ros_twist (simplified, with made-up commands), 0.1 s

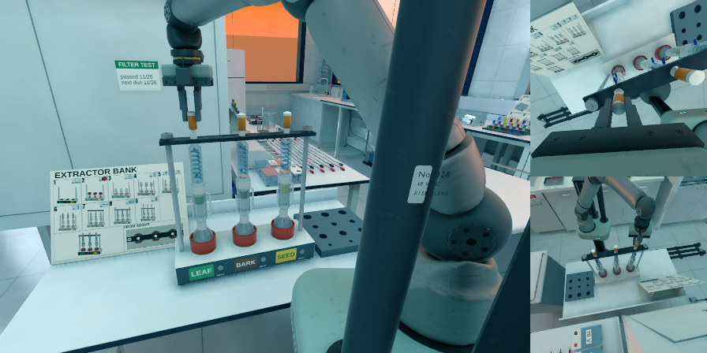R 391 456 468, 0 0 -100, 0 -100 0, 21. Base. Camera -281 272 569, 93 0 -36, 0 -100 1

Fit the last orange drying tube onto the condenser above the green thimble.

twist: {linear: {x: 0.000, y: 0.000, z: -0.023}, angular: {x: 0.00, y: 0.00, z: 0.00}}
gripper: {position: 0.000}
cmd_vel: {linear: {x: 0.000, y: 0.000}, angular: {z: 0.00}}
